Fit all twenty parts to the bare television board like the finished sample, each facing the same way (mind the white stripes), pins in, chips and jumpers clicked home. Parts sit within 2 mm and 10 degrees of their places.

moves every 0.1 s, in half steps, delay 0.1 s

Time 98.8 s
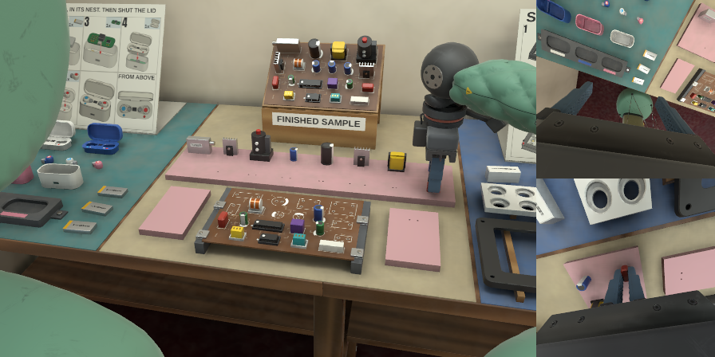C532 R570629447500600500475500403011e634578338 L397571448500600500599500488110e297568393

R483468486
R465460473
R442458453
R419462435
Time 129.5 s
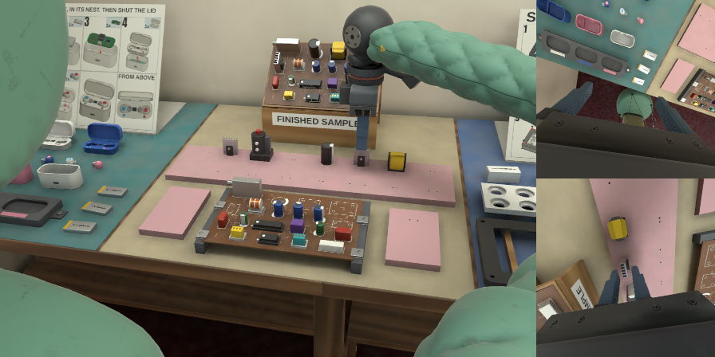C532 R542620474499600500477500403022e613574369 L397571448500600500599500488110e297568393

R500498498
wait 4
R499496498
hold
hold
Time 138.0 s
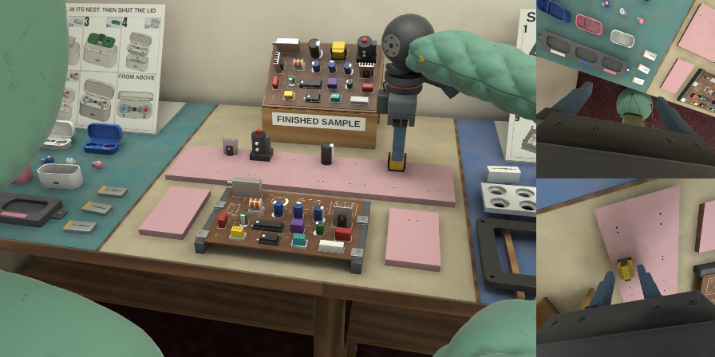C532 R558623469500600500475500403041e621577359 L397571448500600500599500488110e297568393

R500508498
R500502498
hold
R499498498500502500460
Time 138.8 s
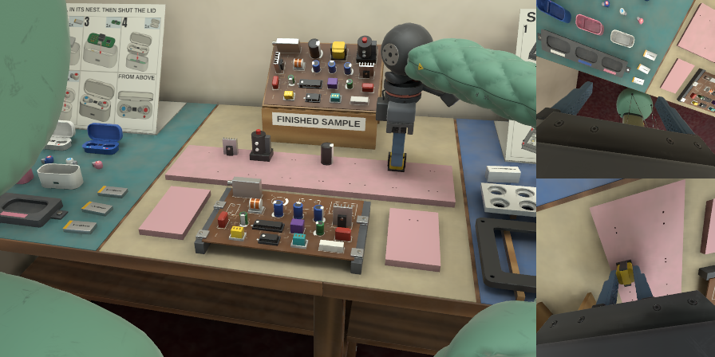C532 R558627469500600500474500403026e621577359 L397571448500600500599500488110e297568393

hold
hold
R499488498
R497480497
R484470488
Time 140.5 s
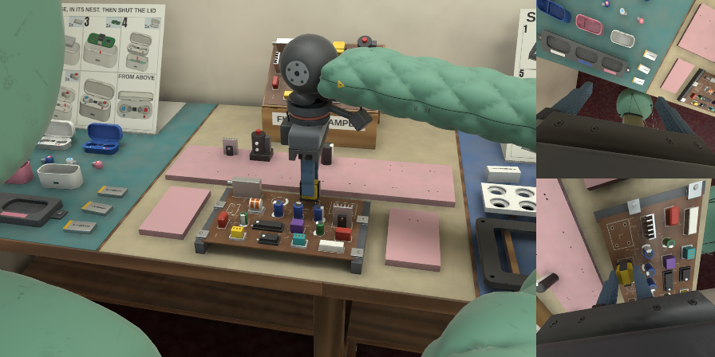C532 R513620436500600500475501403026e617575365 L397571448500600500599500488110e297568393

hold
hold
R500498498
R500502498
R500506498500502500500
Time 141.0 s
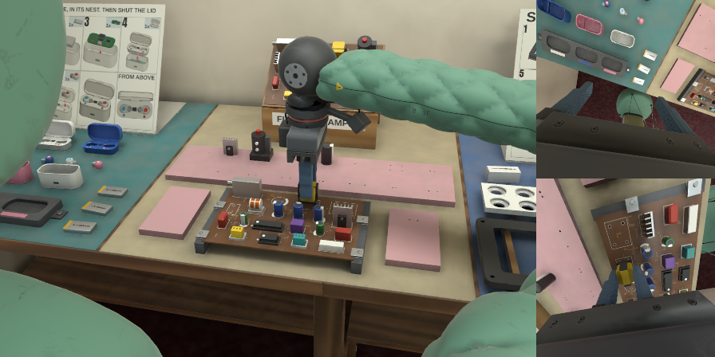C532 R513621436500600500475500403026e617575365 L397571448500600500599500488110e297568393

R500508498
R500508498
R500506498
hold
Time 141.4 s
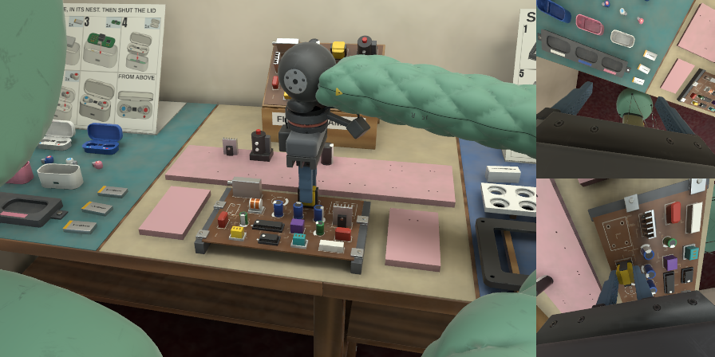C532 R513623436500600500474500403026e617576365 L397571448500600500599500488110e297568393

hold
R500500498500500500515
R500500498500500500508
hold
hold
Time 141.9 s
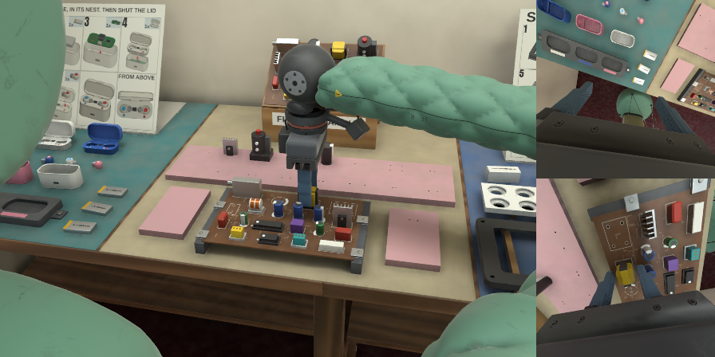C532 R513624436500600500474500403041e617577365 L397571448500600500599500488110e297568393

hold
hold
R500482498
R502468499
R503462503
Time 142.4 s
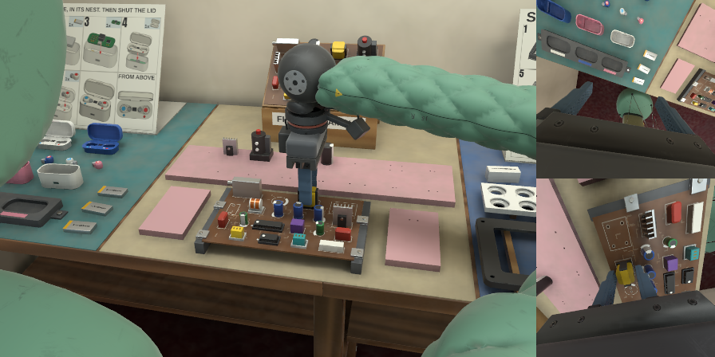C532 R513623436500600500474500403034e617576365 L397571448500600500599500488110e297568393

R503462511500500500505
R510476533
R518492560
R527502583e472502532
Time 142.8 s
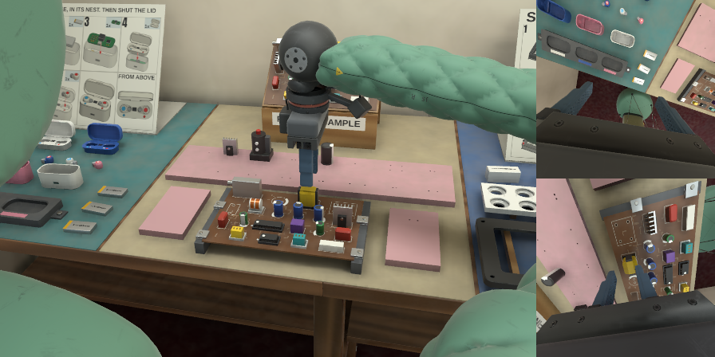C532 R514616440500600500474500403039e616574366 L397571448500600500599500488110e297568393

R530506596e469500536
R532504605
R530502604502498500500
R528504589
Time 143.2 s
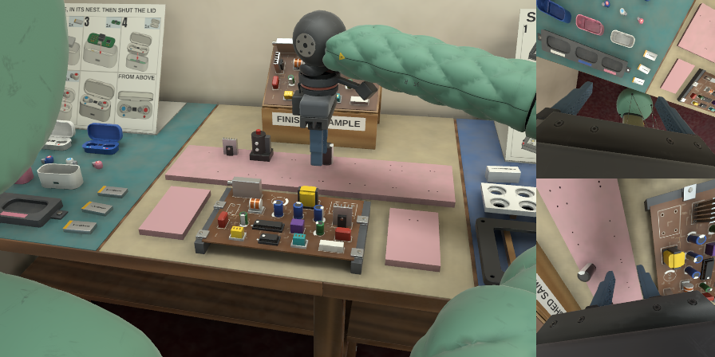C532 R520617461500600499474499403039e610573373 L397571448500600500599500488110e297568393

R524504572
R514502543
R508500518
hold
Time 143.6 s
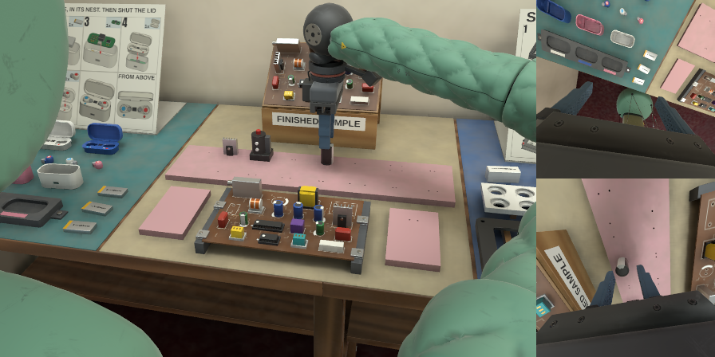C532 R525619477500600499475499403039e604574379 L397571448500600500599500488110e297568393

hold
hold
hold
R500504500
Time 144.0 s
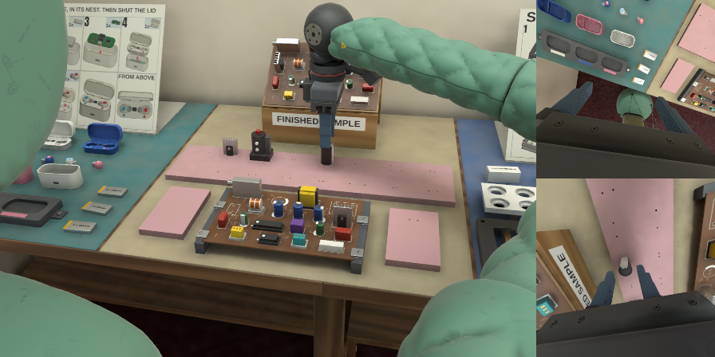C532 R525619477500600500475500403039e604574379 L397571448500600500599500488110e297568393

R500510498
R500516498
R502516499
R502512499
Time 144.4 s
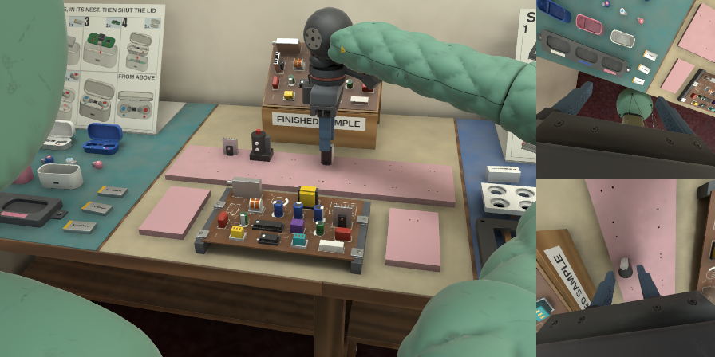C532 R525621478500600500475500403039e604575379 L397571448500600500599500488110e297568393

R500508498
R500502498
hold
R500496498500502500461
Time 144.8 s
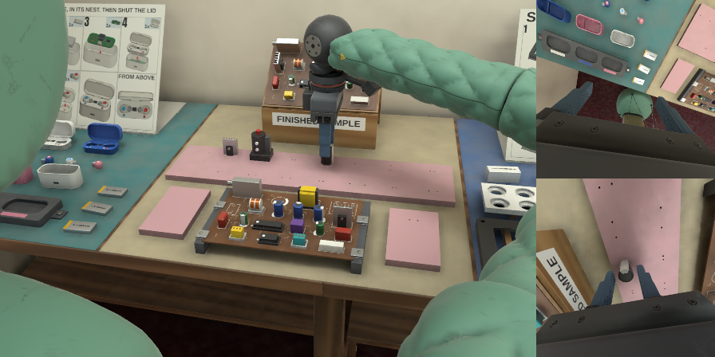C532 R525624478500600500475500403039e604576379 L397571448500600500599500488110e297568393

hold
hold
hold
hold
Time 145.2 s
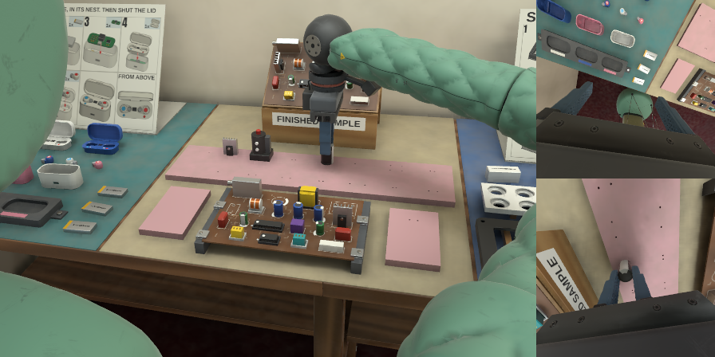C532 R525624478500600500474500403023e604576379 L397571448500600500599500488110e297568393

hold
R503490497
R501480494
R492472482
R480468464
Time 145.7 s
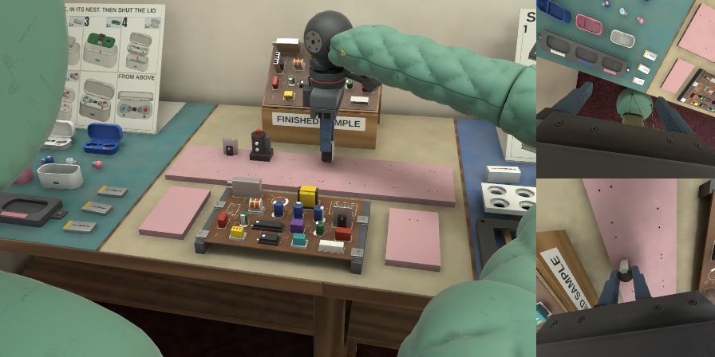C532 R525621477500600500474500403023e604576379 L397571448500600500599500488110e297568393

R463470442
R449476422e505494495
R438486407e503496497
R434494398e505502495
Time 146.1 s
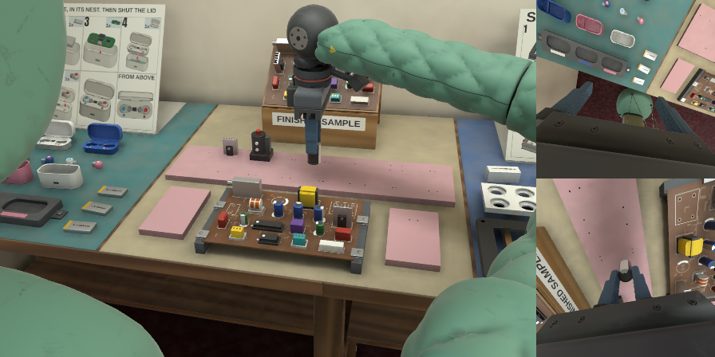C532 R515616463500600500474501403023e606573376 L397570448500600500599500488110e297568393

R439500403
R445496414
R458504434
R472506454
